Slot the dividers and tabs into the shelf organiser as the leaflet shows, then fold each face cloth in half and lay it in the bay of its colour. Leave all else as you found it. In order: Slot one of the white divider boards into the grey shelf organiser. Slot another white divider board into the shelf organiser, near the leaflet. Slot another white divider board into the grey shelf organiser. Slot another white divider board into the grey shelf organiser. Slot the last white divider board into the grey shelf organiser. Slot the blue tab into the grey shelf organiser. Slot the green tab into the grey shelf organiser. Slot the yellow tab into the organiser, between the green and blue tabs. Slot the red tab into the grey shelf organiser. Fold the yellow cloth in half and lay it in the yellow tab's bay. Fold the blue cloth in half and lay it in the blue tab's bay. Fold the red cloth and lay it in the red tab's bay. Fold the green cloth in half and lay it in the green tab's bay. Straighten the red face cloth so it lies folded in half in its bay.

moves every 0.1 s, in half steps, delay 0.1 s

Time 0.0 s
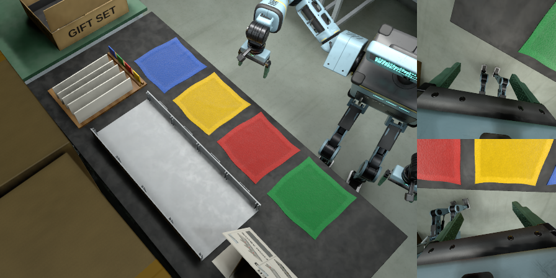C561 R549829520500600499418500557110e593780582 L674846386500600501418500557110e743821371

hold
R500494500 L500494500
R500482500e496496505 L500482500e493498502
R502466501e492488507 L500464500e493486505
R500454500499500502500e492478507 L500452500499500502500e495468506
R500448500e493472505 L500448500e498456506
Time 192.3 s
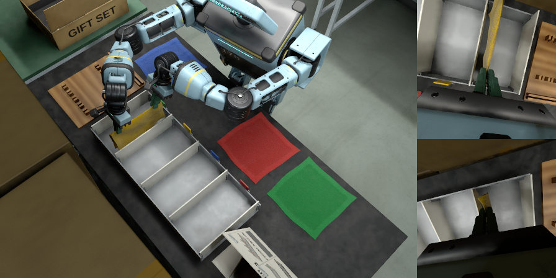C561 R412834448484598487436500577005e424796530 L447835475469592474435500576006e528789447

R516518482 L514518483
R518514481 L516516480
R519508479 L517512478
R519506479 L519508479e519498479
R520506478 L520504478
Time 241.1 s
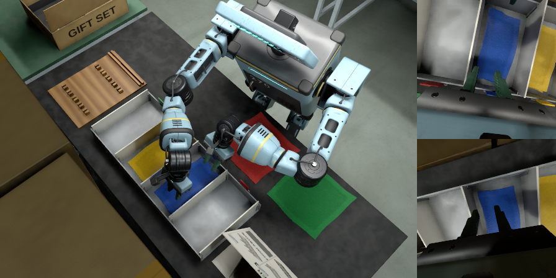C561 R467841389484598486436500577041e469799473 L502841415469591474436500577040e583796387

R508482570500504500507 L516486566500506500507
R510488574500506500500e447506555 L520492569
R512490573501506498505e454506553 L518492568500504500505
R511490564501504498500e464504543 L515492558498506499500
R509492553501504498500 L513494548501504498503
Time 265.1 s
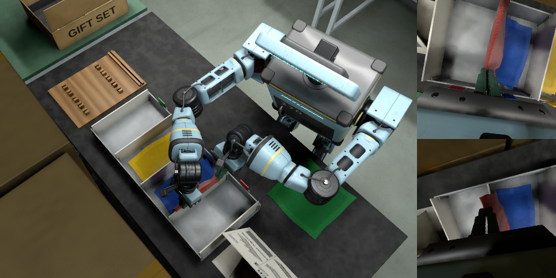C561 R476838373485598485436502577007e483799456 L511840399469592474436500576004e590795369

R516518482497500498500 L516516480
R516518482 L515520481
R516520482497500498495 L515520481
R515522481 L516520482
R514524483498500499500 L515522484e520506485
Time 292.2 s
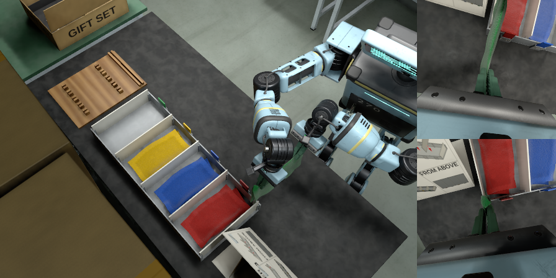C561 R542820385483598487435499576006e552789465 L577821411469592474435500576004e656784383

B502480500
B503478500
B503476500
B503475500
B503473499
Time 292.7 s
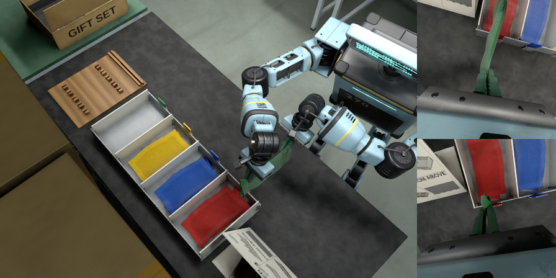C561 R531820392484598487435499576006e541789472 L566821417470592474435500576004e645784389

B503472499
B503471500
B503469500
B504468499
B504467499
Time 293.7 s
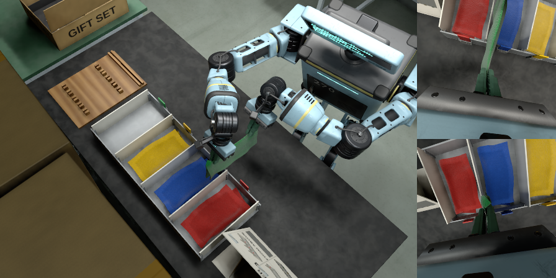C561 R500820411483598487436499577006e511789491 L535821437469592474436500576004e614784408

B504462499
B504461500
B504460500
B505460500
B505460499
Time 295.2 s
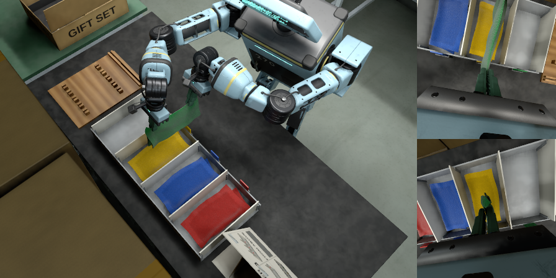C561 R444820447483598487436499577006e455789527 L479821472469592474436500577004e558784443

B504461499
B504462500
B505463500
B505464500
B504465499
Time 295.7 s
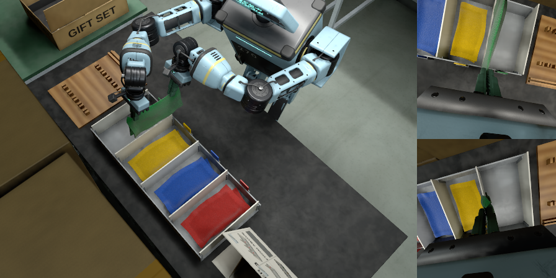C561 R426820458483598487436499577006e437789538 L461821483469592474436500577004e540784454

B503465499
B503466499
B504467500
B504469500
B504470500
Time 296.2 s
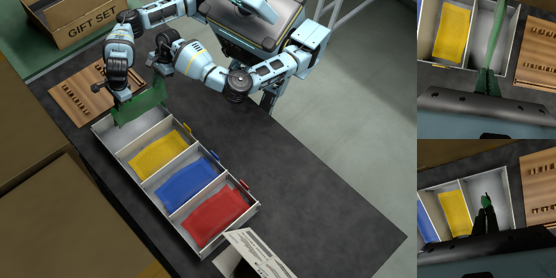C561 R410820468483598487436499577006e421789548 L445821493469592474436500577004e524784464

B503471499
B503472499
B503474500
B503475500
B502477500
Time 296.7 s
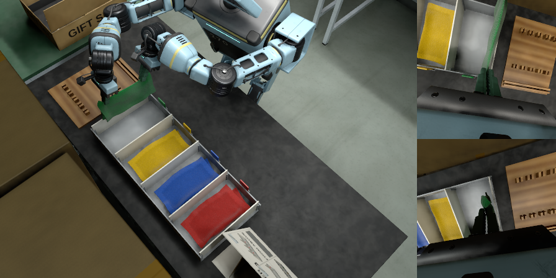C561 R397820476483598488436499577006e409789556 L432821501469592474436500577004e511784472

B502479500
B502480500
B502481499
B502483499
B502485500
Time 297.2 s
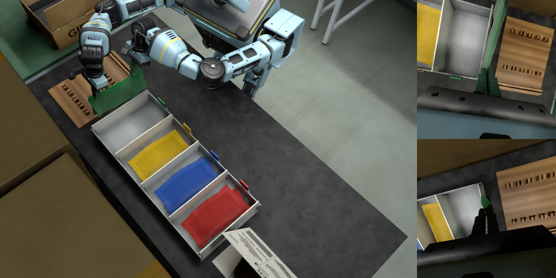C561 R388820483483598488437499577006e400789562 L423821508469592474436500577004e502784478

B502487500
B501489500
B501490500
B501492500
B501494500
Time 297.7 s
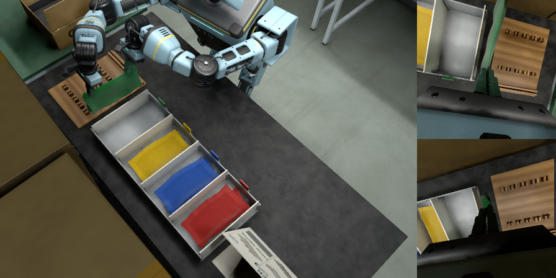C561 R383820486483598488437499577006e395789565 L418821511469592474436500577004e497784481

B500496500
B500497500
hold
hold
hold
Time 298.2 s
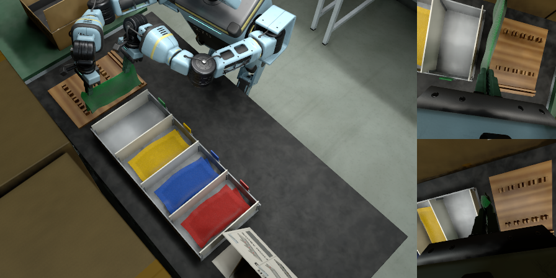C561 R382820486483598488437499577006e393789566 L417821511469592474436500577004e496784482

hold
hold
hold
hold
hold
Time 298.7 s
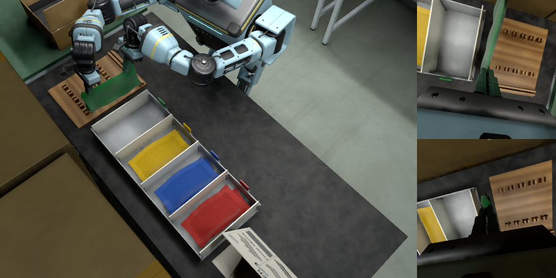C561 R382820486483598488437499577006e393789566 L417821511469592474436500577004e496784482

hold
hold
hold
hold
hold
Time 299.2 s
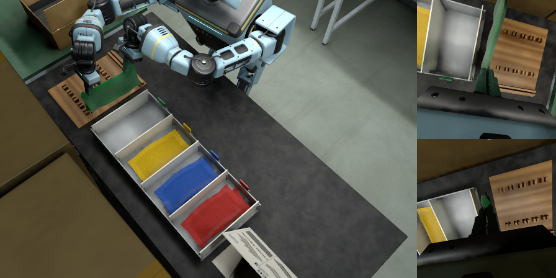C561 R382820486483598488437499577006e393789566 L417821511469592474436500577004e496784482

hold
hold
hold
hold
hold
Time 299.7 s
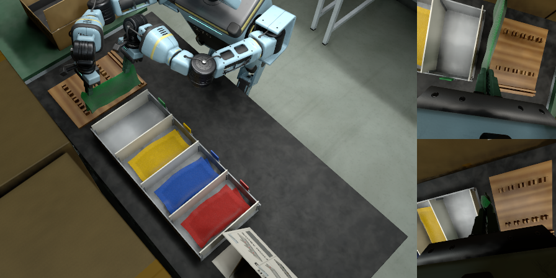C561 R382820486483598488437499577006e393789566 L417821511469592474436500577004e496784482

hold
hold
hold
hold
R500504497 L498504499
R498508496498498499500 L496508499500498500500
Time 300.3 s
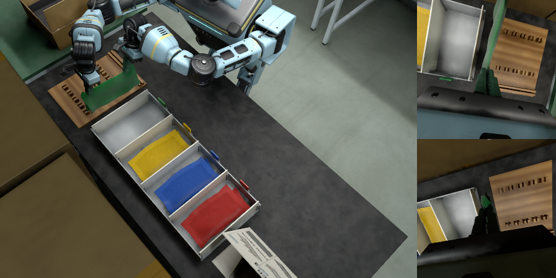C561 R382820486483598488437499577006e394789566 L417821511469592474436500577004e496784482

R498512496 L494512501
R495516496 L493516502
R497524498500498500500 L496524502
R498528499 L497528500
R499530502 L499530502
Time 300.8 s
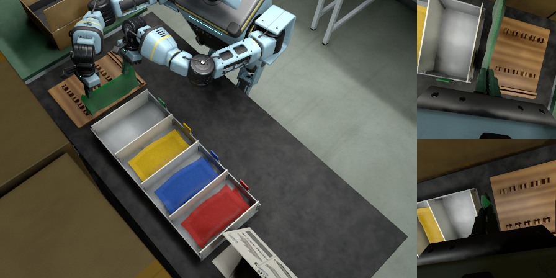C561 R381825485484598487435500576006e393792566 L416826511469592474436500577004e495787482

R500530500 L499530502
R501530498 L500530500
R502528497 L502528497
R505526494 L508526493
R511520489 L509522489
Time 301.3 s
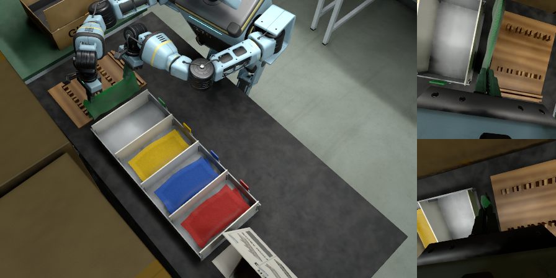C561 R381833485484598487435500576006e393796567 L416834511469592474436501577004e495791481

R516518482 L514516483502500501500
R518516481 L518514481
R519512479 L519514479
R520510478 L517512478e517500478
R517508478 L519506476
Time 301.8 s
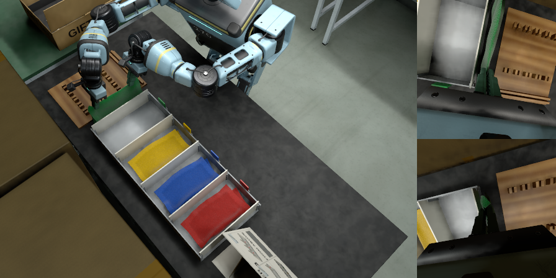C561 R386837480484598487435500576006e396798562 L420838506469591474436500577004e500794475

R520506478 L520504478
R520502478 L520504478
R521502476 L519502476
R520502478 L519502476
R520506478e515494481 L520504478
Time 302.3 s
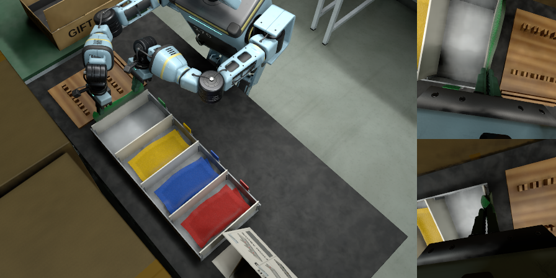C561 R391838474484598487435500576006e401798556 L425839500469591474436500577004e505795469

R519510479 L518510481
R516514480 L515514481
R516520482 L515518481
R515522484 L515520481
R516522482 L515522481
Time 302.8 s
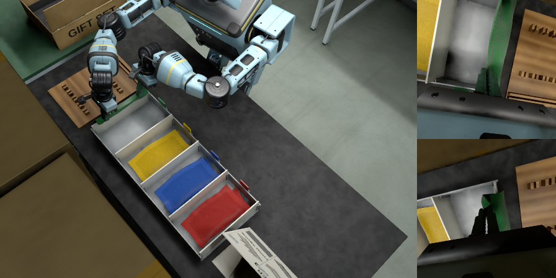C561 R395842468484598487435500576006e405799551 L430843495469591474436500577004e511797465

R514520483 L515520484
R514522486 L514522486
R514524486 L512524484e516506490
R513526487 L511524486
R510526487 L510524487
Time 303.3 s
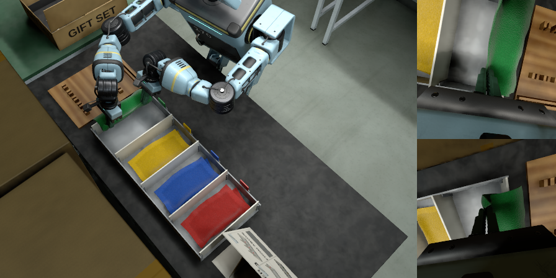C561 R399848464484598487435500576006e409801547 L433849490469591474436500577004e515800462

R510528487 L511528489
R513526487 L510526487
R511526489 L510524487
R511526489 L510524487
R513524487 L511524486
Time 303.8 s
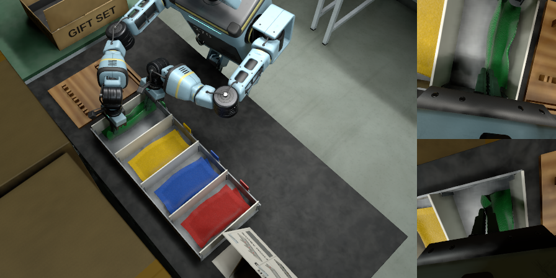C561 R402855461484598487435500576006e413805544 L436856487469592474436500577004e519804460

R511524486 L514524486
R512524484 L514524486
R514524486 L514522483
R515522484 L514520483
R516520482 L515518484e517502491
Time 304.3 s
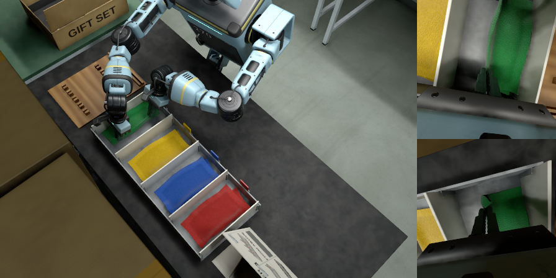C561 R405862457484598487435500576006e419807540 L440862482469591474436500577004e523807457

R518518481 L518516481
R518514481 L516512480
R516510482 L515510481
R514506486 L512506484
R511504489 L510502487
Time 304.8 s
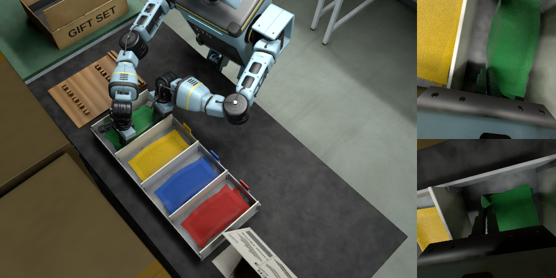C561 R410866451484598486435500576006e428807535 L444866478469592474436500577004e529808455

R509502492 L507500491
R504500495
R500500497501500498500
hold
hold
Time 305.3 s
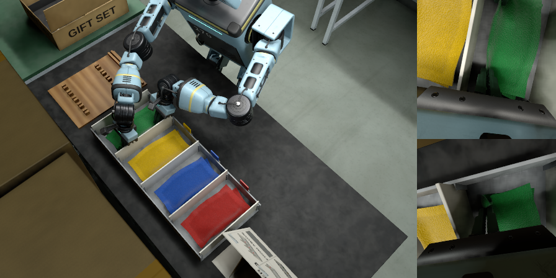C561 R411866450484598487435500576006e432807533 L446866476469592474436500577004e530808454

hold
R500500500500500500514 L500500500500500500516
hold
hold
hold
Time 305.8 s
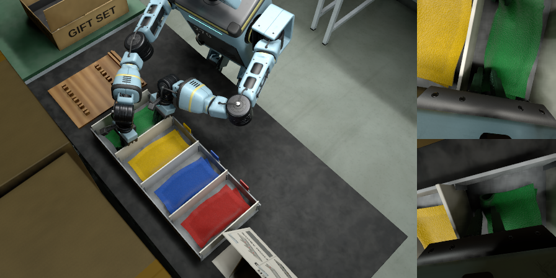C561 R411866450484598487435500576020e432807533 L446866476469592474436500577020e530808454

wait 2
R500496500 L500496500
R500492500 L500492500
R500486500 L500486500
R500482500 L500482500
R497478500 L500478500
